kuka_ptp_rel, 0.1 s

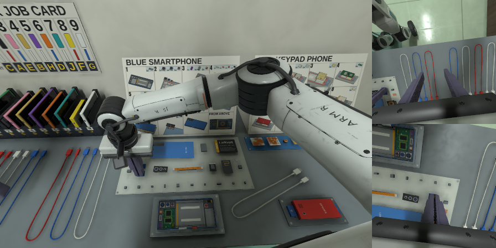R joints 86 -1 -104 76 -91 75 -90, 443 61 20, 0 0 -100, 21 98 0, 3. L joints 119 73 -116 113 99 -89 26, 397 365 166, 0 0 -100, 20 98 0, 60. Torso joints 360. Base. Camera 147 -21 526, 66 -18 -73, -26 -97 0

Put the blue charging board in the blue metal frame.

R: PTP_REL {A1 0.57, A2 1.08, A3 0.11, A4 2.25, A5 -0.01, A6 0.17, A7 1.10}
R: GRIP(5.0)
